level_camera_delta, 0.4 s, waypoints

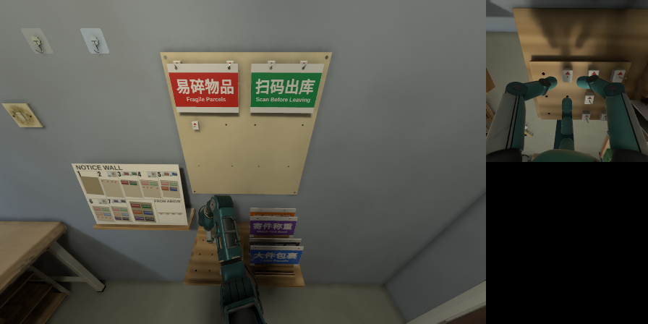R -136 669 439, 0 100 2, 86 1 -51, 38, tips 0 -27 152, 24 14 153, -24 14 152. Base. Head 86 33. Camera 734, 0 54 84, 100 0 0

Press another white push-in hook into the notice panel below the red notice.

R501523502498501501499i500500500m500500500 B500500500
